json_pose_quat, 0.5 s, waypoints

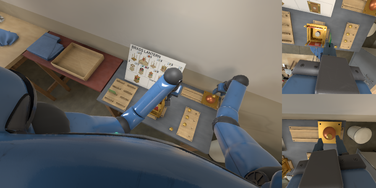R 627 -407 129, 20 0 -98, 0 -100 0, 44. L 444 -59 278, 15 -11 -98, -21 -97 7, 2. Base. Camera 90 15 932, 43 12 -89, 26 -97 0
{"right": {"position": [0.627, -0.407, 0.129], "rotation": [0.002, 0.995, 0.003, 0.103], "gripper": 0.044}, "left": {"position": [0.444, -0.059, 0.278], "rotation": [0.045, 0.991, -0.103, 0.079], "gripper": 0.002}, "base": [0.000, 0.000, 0.000]}

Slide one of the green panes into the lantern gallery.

{"right": {"position": [0.627, -0.406, 0.129]}, "left": {"position": [0.444, -0.045, 0.187], "rotation": [0.004, 0.995, -0.096, 0.003], "gripper": 0.003}}
